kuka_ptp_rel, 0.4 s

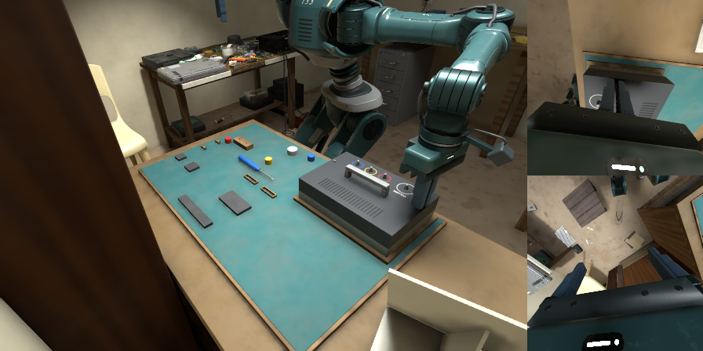R joints 139 52 -109 113 -55 98 -121, 357 -215 307, 0 0 -100, 0 100 0, 110. L joints 86 122 -91 85 -87 85 71, 134 699 90, 1 0 -100, 95 31 1, 6. Torso joints 356. Base. Camera 501 1058 477, -16 -80 -58, -97 24 -6

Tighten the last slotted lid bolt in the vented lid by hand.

R: PTP_REL {A1 0.19, A2 -0.14, A3 0.13, A4 -0.31, A5 0.24, A6 0.28, A7 -0.07}
L: PTP_REL {A1 0.37, A2 0.04, A3 0.31, A4 0.13, A5 -0.40, A6 0.60, A7 -47.69}
L: GRIP(0.0)
SET_torso({t1 -2.4})
